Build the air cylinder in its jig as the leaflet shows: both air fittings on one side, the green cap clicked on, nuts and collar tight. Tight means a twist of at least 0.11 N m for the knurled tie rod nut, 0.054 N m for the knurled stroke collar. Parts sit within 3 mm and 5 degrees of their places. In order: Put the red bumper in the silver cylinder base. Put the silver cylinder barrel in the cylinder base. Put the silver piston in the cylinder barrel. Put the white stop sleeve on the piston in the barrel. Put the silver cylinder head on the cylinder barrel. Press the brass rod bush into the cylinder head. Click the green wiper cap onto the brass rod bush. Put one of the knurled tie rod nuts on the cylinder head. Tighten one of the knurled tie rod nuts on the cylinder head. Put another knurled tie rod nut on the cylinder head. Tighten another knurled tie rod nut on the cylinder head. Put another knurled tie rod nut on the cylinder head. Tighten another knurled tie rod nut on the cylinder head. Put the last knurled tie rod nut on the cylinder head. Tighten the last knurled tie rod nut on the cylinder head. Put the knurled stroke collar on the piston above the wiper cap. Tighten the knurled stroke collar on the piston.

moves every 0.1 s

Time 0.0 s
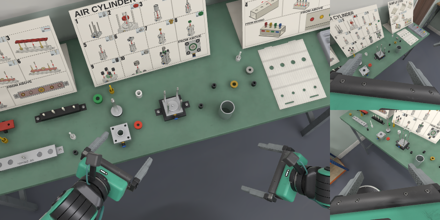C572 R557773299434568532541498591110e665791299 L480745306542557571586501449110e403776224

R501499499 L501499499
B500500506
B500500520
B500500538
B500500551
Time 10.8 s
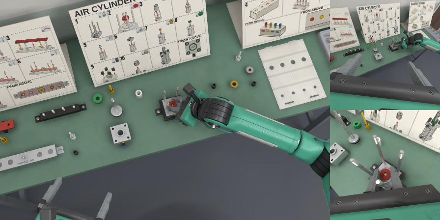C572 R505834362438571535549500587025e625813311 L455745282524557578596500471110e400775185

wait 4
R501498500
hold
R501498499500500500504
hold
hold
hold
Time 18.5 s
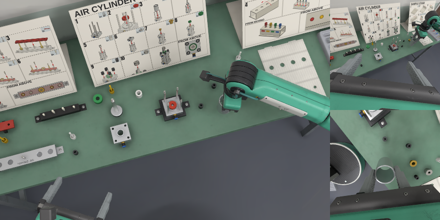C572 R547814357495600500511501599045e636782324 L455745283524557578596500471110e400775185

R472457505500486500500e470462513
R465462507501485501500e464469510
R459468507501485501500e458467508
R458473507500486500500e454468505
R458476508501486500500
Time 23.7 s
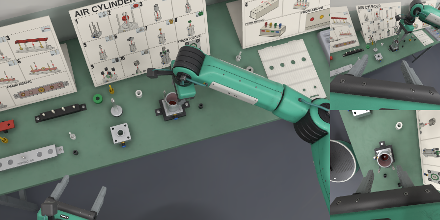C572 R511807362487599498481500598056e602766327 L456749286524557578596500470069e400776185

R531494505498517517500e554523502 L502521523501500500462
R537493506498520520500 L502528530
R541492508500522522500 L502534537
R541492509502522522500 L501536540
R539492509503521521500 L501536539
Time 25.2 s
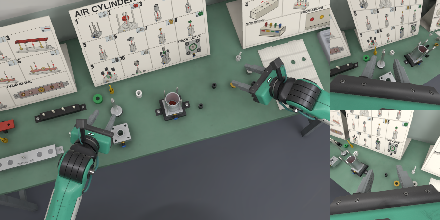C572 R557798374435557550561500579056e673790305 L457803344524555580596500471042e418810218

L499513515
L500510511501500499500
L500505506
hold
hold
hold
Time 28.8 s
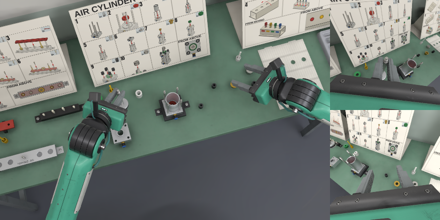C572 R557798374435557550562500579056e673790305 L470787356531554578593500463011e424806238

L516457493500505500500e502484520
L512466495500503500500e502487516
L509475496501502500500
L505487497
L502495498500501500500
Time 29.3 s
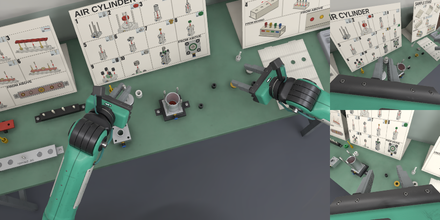C572 R557798374435557550562500579056e673790305 L475774354534554577591500459011e424800245

hold
hold
hold
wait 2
L510500501
L521502504
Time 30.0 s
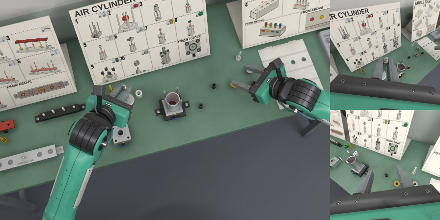C572 R557798374435557550562500579056e673790305 L476775355535555576591500459011e425800246

L530503506
L535503507
L536504507
L535504507
L535504507
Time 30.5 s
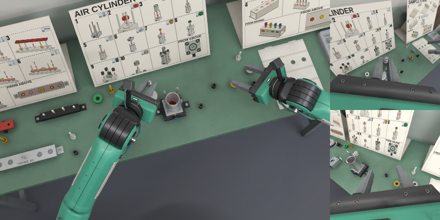C572 R557799374435557550562500579056e673790305 L494777359535555576591500459011e433802255

L535505507
L532507506
L525509504
L514512502
L504515500
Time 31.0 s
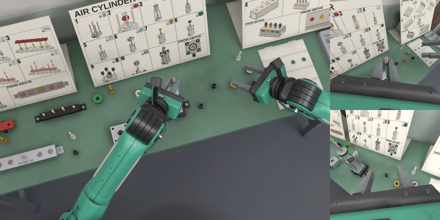C572 R557799374435557550562500579056e673790305 L509782362535555576591500459011e442805260

L499518499
L499520498
L500517498
L500513498
L499510499
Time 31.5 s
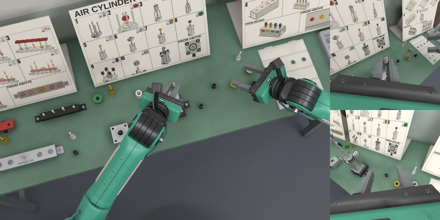C572 R557798374435557550562500579056e673790305 L509792362535554576591500458011e442810257

L499509499
L500505499
L500501498
hold
hold
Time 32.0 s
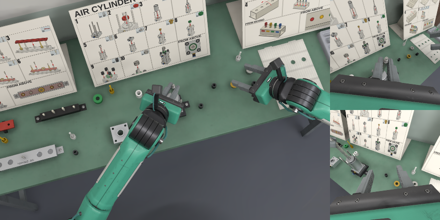C572 R557798374435557550562500579056e673790305 L509795362535554576591500459011e442811255

L499509499
L499520499
L500524499
L500520499
L500516498
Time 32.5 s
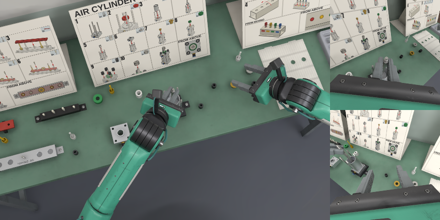C572 R557799374435557550562500579056e673790305 L509805362535554576591500458011e442815252

L500510498
hold
L499500499
hold
hold
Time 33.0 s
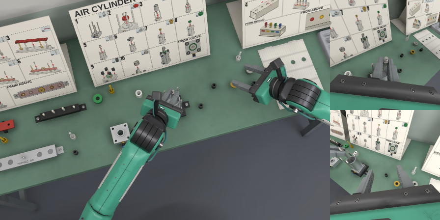C572 R557798374435557550562500579056e673790305 L508807362535554576591500458011e442817250

L500500499500500501515
hold
hold
hold
L498495494
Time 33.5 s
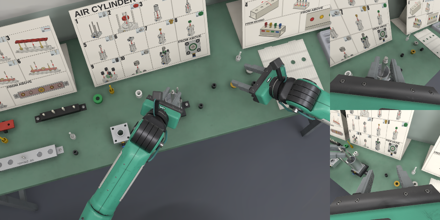C572 R557799374435557550562500579056e673790305 L509807362535555576591500458026e442816251

L494490486
L490484478
L487480473
L488480473
L490484477
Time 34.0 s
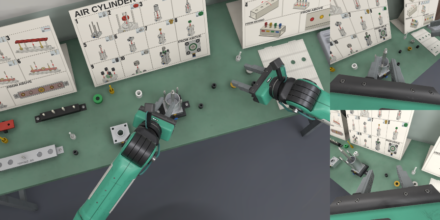C572 R557798374435557550562500579056e673790305 L503798350535554576591500459026e435815245

L494489485
hold
L500498498
hold
hold
L491509504500500500514
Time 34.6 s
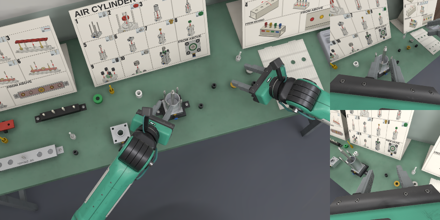C572 R557799374435557550562500579056e673790305 L502797348535555576591500458026e433814243

L482520510
L475528514
L471532515
L469534516
L470534517500499499500
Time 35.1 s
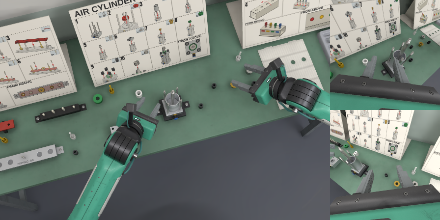C572 R557798374435557550562500579056e673790305 L489812355535555576591500458040e431816237

L470533517
L472531514
L477526511
L483519509
L491510505
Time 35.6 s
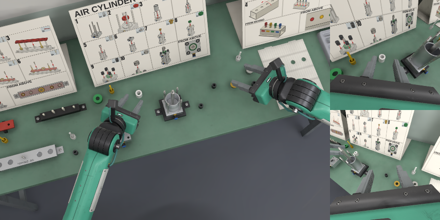C572 R557798374435557550562500579056e673790305 L476827363535555576591499459040e430817235

hold
hold
L501499498
L501501500
L504507507
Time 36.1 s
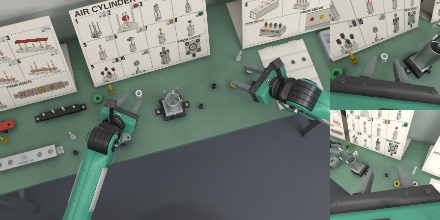C572 R557798374435557550562500579056e673790305 L475829364535555576591499459040e431817235

L508514514
L509516517
L508514515501499501500
L506512513
L505511510500500500500
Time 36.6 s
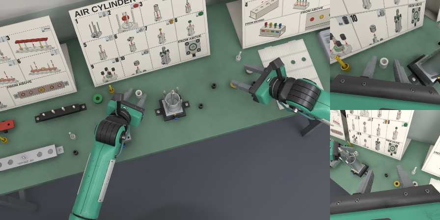C572 R557799374435557550562500579056e673790305 L479837372534554577591500460040e437820241

L503505506
L501501501
L500499499
hold
L500499499500500500460
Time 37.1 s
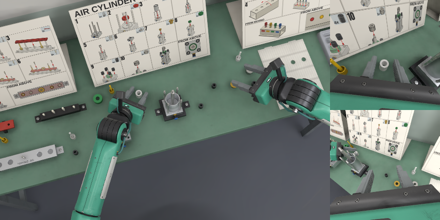C572 R557798374435557550562500579056e673790305 L480838374534554577591500459036e438820242

hold
hold
hold
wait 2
L500486499
L499471498
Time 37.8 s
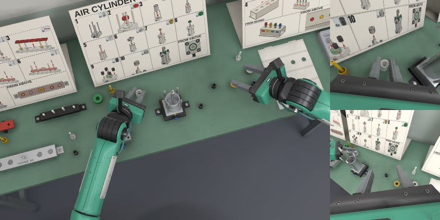C572 R557799374435557550562500579056e673790305 L480835374534554577591500459020e438819242

L498457495500501500500
L497451492500503500500
L496447491500504500500
L496446491500504500500
L496445490500503500500
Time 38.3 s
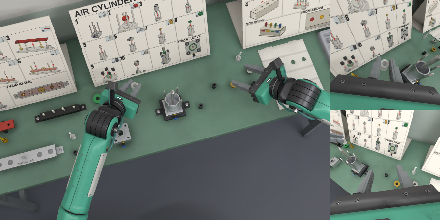C572 R557798374435557550562500579056e673790305 L478808370538555575589500455020e431810245

L496446490500503500500
L496451491500503500500
L497459492501503500500
L497468494501503500500e498489507
L498478495
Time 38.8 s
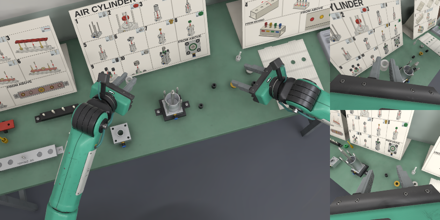C572 R557798374435557550562500579056e673790305 L476787367541554573587501450020e427800248

L500487497
hold
L500499499
hold
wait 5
L510500498
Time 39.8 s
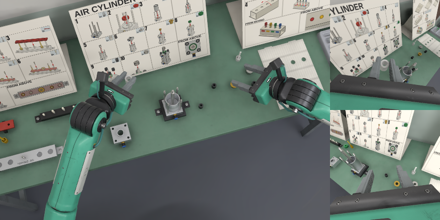C572 R557798374435557550562500579056e673790305 L476785366541554573587501450020e426799249

L521502496
L531504495500500500500
L535505495
L537505495
L536504494
